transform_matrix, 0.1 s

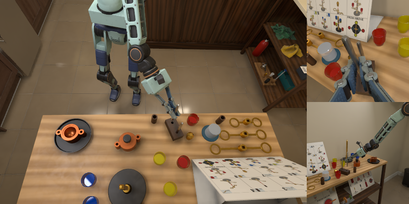R 587 439 143, 49 64 -59, 79 -61 0, 8. Camera 900 365 774, -48 -3 -88, -18 98 7
matrix: 0.358 0.792 0.494 0.587 0.469 -0.610 0.639 0.439 0.808 0.003 -0.590 0.143; gripper: 0.008

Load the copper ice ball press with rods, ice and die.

matrix: 0.382 0.759 0.527 0.596 0.449 -0.651 0.612 0.408 0.808 0.003 -0.590 0.167; gripper: 0.000
